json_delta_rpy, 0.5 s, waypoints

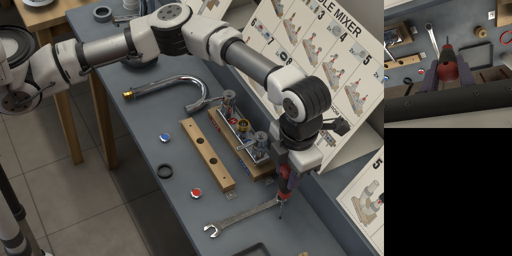R 663 -426 206, 0 0 -100, -1 -100 0, 31. Base. Camera 214 -896 1108, 29 57 -77, 90 -45 0

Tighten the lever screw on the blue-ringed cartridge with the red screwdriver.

{"arm": {"position": {"x": 4.9, "y": 36.8, "z": 63.6}, "rotation": {"roll": -0.2, "pitch": 0.2, "yaw": 10.7}, "grip": 0.00}}
